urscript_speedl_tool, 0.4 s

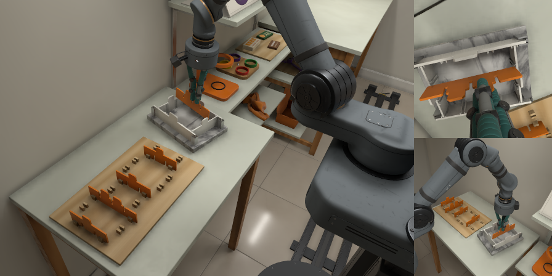R 6 613 891, -5 100 4, 97 6 -25, 8. Camera 1535, 4 66 75, 100 -7 0

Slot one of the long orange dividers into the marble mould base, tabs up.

speedl(in_tool([-0.003, 0.004, 0.023, -0.05, -0.04, 0.00]), a=5)
rq_move(254)
